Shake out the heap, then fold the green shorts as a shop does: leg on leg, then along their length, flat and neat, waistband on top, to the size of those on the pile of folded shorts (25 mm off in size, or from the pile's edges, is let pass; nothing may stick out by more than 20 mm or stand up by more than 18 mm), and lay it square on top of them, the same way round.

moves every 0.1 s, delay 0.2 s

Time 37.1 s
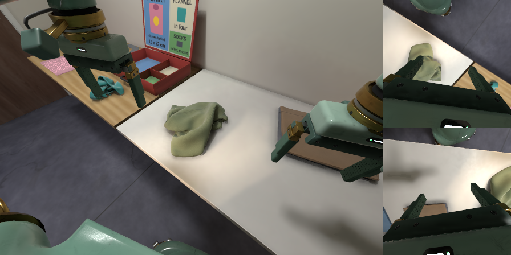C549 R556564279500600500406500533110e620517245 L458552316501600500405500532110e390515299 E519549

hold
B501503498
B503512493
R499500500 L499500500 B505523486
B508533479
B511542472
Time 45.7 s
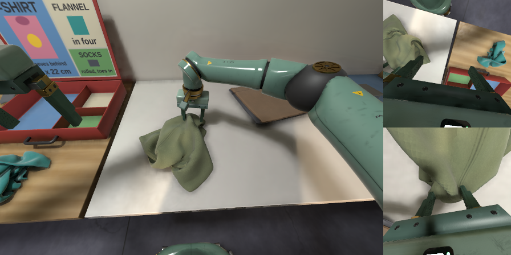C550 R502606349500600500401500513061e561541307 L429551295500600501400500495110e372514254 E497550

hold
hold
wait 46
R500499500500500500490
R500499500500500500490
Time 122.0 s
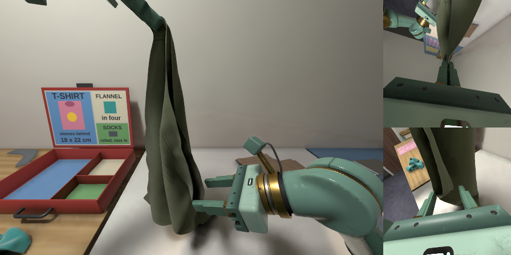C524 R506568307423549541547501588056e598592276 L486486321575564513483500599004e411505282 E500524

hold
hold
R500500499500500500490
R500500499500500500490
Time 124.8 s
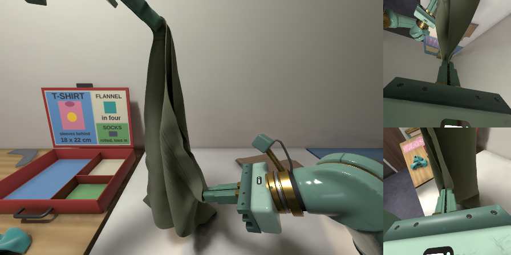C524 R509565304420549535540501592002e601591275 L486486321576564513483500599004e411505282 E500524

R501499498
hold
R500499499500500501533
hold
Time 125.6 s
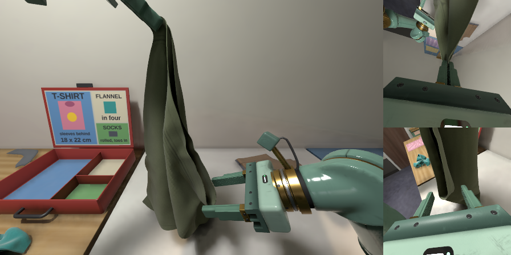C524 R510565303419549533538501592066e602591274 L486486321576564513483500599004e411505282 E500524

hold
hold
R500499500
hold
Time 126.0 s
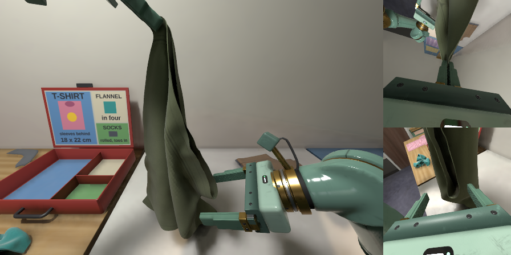C524 R510565303419549533538501593094e602591274 L486486321576564513483500599004e411505282 E500524

hold
hold
hold
hold
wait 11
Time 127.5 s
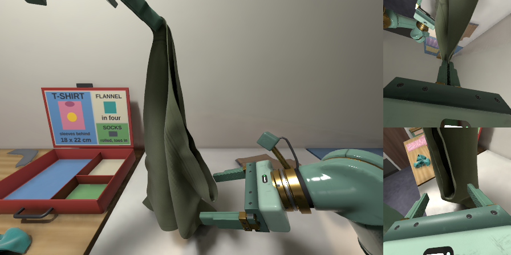C524 R510565303419549533538501592094e602591274 L486486321576564513483500599004e411505282 E500524

hold
hold
hold
hold
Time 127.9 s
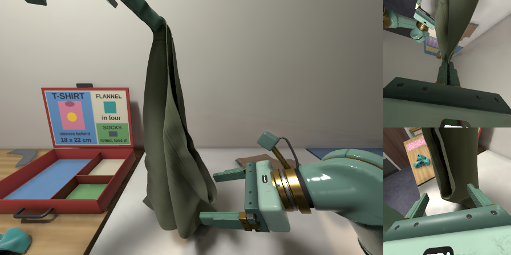C524 R510565303419549533538501592094e602591274 L486486321576564513483500599004e411505282 E500524

R499500499
R497502501501501500500
R494504503501502500500
R490507505500503500500
R488509506500504500500
R490508505500504500500
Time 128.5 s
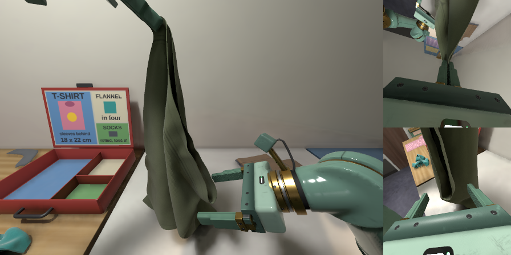C524 R508566304420549535540500592094e600592275 L486486321575564513483500599004e411505282 E500524

R493505504e491505502
R496502502500501500500e494503501
Re498501500
hold
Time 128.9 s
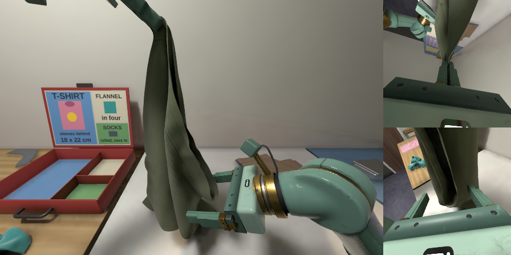C524 R504569307422549538544500590094e597594276 L486486321575564513483500599004e411505282 E500524

hold
R500500499500500500467
hold
hold
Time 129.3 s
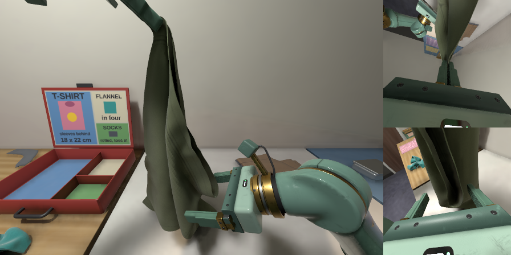C524 R504570307422549538544500590086e597594276 L486486322576564513483500599004e411505282 E500524

hold
R500499500500500500467
hold
hold
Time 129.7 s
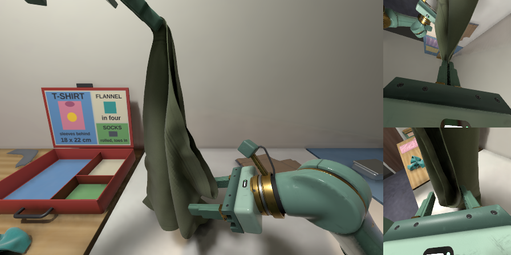C524 R504570307422549538544501590032e597594276 L486486322576564513483500599004e411505282 E500524

hold
hold
hold
hold
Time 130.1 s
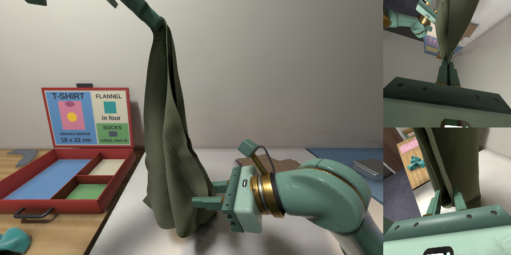C524 R504570307422549538544501590028e597594276 L486486322576564513483500599004e411505282 E500524

hold
hold
hold
hold
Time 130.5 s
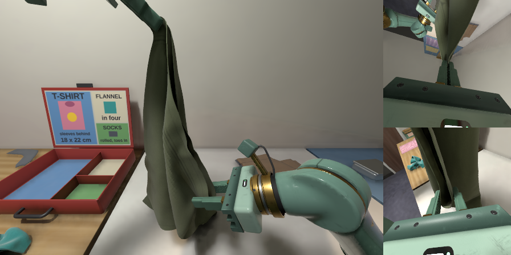C524 R504570307422549538544501590028e597594276 L486486322576564513483500599004e411505282 E500524

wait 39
R500500499500500500490
R500500499500500500490
R500499499500500500490
R500499499500500500491
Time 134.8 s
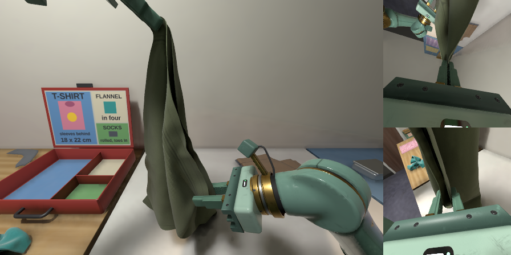C524 R504570307422549538544501590018e597594276 L486486322576564513483500599004e411505282 E500524

R500499499500500500491
R500500499500500500495
hold
hold
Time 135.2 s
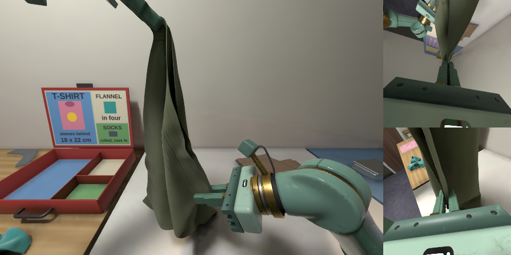C524 R504570307422550538544501590004e597594276 L486486322576564513483500599004e411505282 E500524

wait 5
R507493501502499498500 L498499499501500500500
R514486503503498495500 L495499499503501501500
R520480504504496493500 L492500498504502503500
R525474505505494492500 L490500498504503504500e500502501
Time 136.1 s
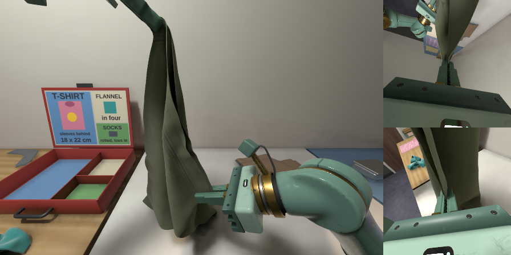C524 R506568307423551538543498590004e599590277 L486486322575564513484499599004e410505282 E500524

R527471506506494491500 L490500499504503504500e501502502
R525470506506494491500 L490501499505503504500e499502501
R523469506506494491500 L490501498505503504500e498501500
R521468505506494491500 L489501498505502504500e498502501
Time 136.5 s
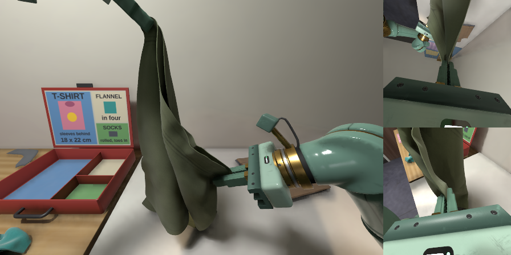C524 R517557310426557536535486593004e606576280 L482487321572568515488491599004e410506282 E500524

R520468505506494491500 L489501498505502504500e498502501
R518467505506495491500 L489501498505503504500e498503501
R516466505505496491500 L489502497505502506500e498501499
R514466504504497491500 L489503497505500507500
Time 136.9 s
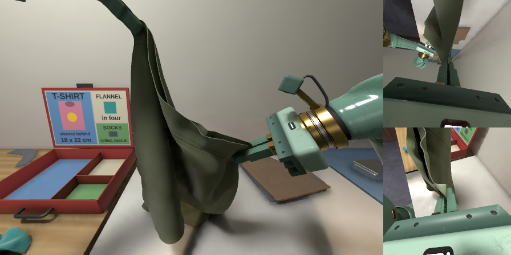C524 R526543312431564535523474594004e610560282 L477488321568571517492483598004e409507282 E500524

R513465504503498491500 L489503497505499507500
R513464504503499491500 L488503497506500507500
R512464504503499492500 L488504497506500508500
R512463504503499492500 L487505497506499508500
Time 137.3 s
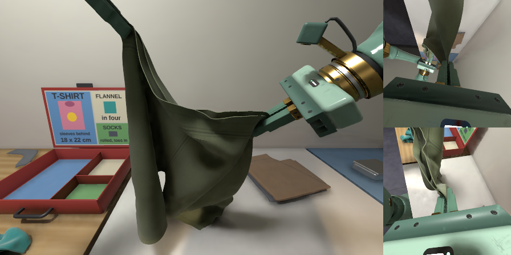C524 R532528314439571535515467593004e610542283 L472489320561576523495475597004e406507281 E500524

R511462504503499491500 L488505497506499507500
R509460504503499491500 L487506497506499507500
R507460504503499491500 L487506497506499508500
R507461503503499492500 L488506497505500508500
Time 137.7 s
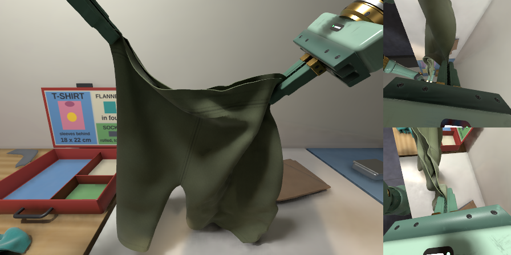C524 R537512316448577536508462592004e607523280 L467492319552579531497466594004e403507278 E500524

R505468502503499493500 L490505497504500506500
R503476502502499495500 L493503497503500504500
R501487501 L496501499502500502500
hold
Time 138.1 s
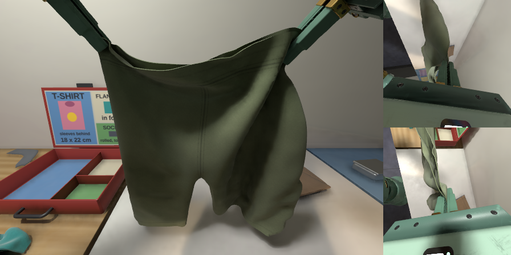C524 R540497318457582538501458591004e602508275 L462495318544582537500459591004e400507277 E500524

L500500499
hold
hold
hold
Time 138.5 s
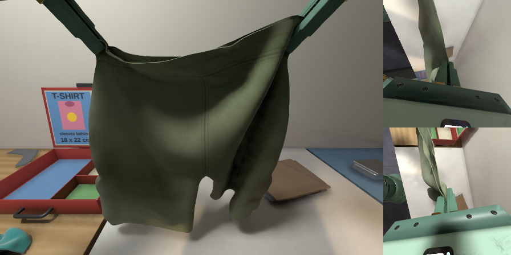C524 R540495318457582538501458591004e601507275 L461495318543582538501458591004e399507276 E500524

hold
hold
hold
hold
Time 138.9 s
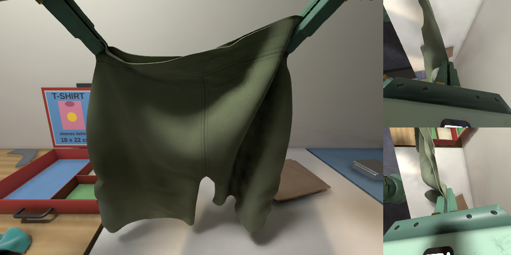C524 R540495318457582538501458591004e601507275 L461495318543582538501458591004e399507277 E500524

hold
hold
hold
hold
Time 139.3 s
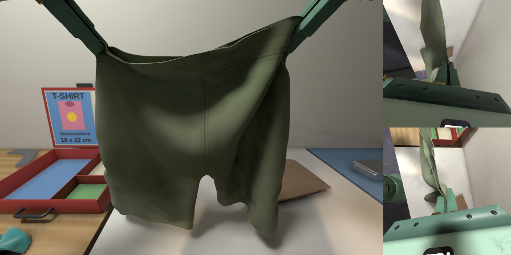C524 R540495318457582538501458591004e601507275 L461495318543582538501458591004e399507277 E500524

hold
hold
hold
hold
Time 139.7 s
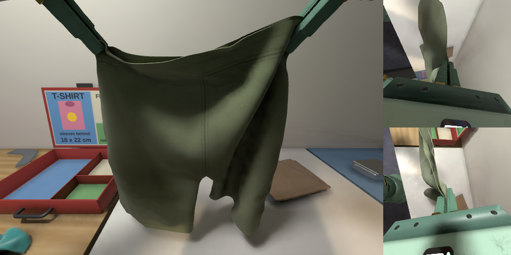C524 R540495318457582538501458591004e601507275 L461495318543582538501458591004e399507277 E500524

hold
hold
hold
hold
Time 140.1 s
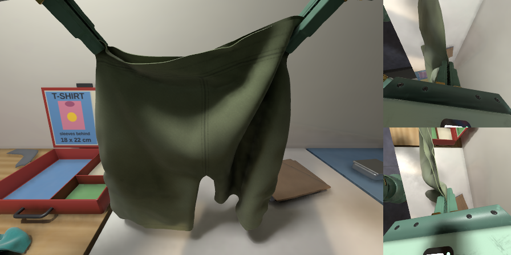C524 R540495318457582538501458591004e601507275 L461495318543582538501458591004e399507277 E500524

hold
hold
hold
hold
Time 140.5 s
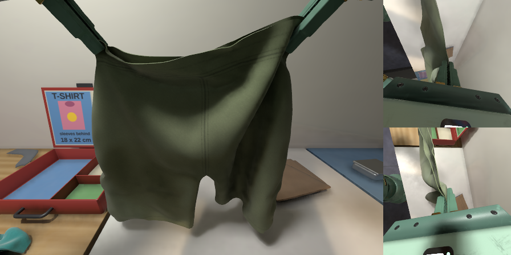C524 R540495318457582538501458591004e601507275 L461495318543582538501458591004e399507277 E500524

hold
hold
hold
hold
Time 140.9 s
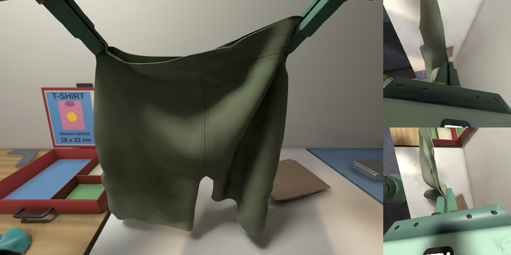C524 R540495318457582538501458591004e601507275 L461495318543582538501458591004e399507277 E500524

hold
hold
hold
hold
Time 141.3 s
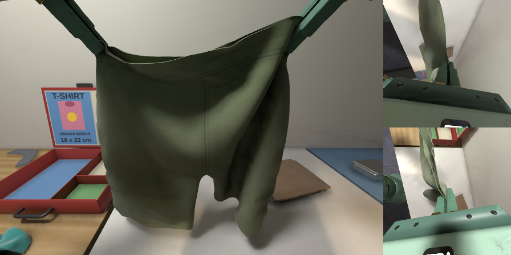C524 R540495318457582538501458591004e601507275 L461495318543582538501458591004e399507277 E500524

hold
hold
hold
hold
